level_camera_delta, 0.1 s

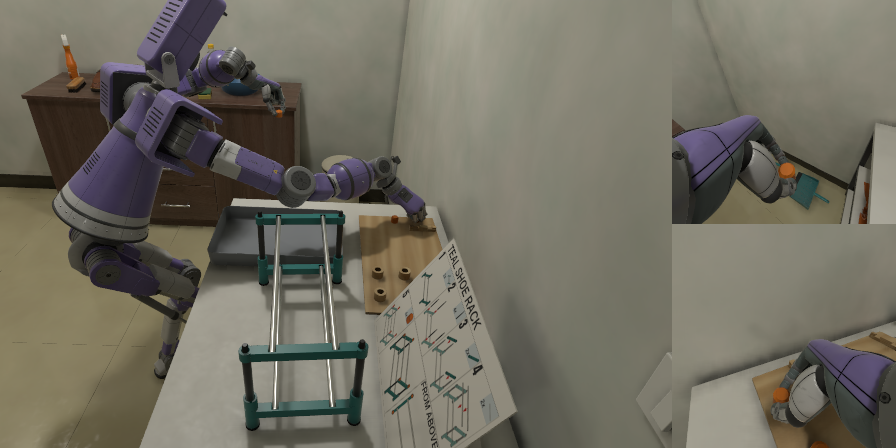R 302 801 1260, 32 89 32, 70 1 -71, 9, tips 15 29 124, 15 63 125, 7 43 72, -10 40 64. L -177 567 1546, 34 89 -30, -64 -1 -76, 9, tips 15 -30 124, 16 -63 125, 7 -45 63, -10 -43 56. Base. Camera 830, 2 56 83, 100 -4 0

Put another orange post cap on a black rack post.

R498467500500499500491t501509498i501491497m500500497r500500497 L500497500500500500491t501491497i502510497m500500500r500500500 B500500500
